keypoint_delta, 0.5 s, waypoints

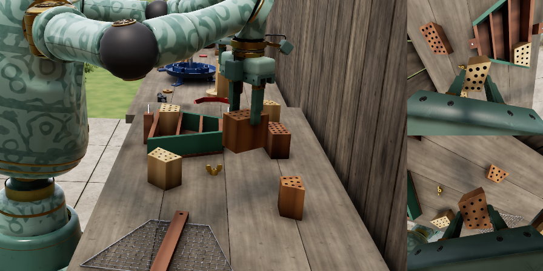R 94 320 1052, 1 100 0, 60 -1 -80, 54. L 87 322 1467, 1 100 -1, -90 1 44, 42. Base. Camera 518, 1 33 94, 100 -4 0

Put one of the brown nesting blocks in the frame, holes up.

R418501667487499474511500531 L500500500509499496491500504 B500500500
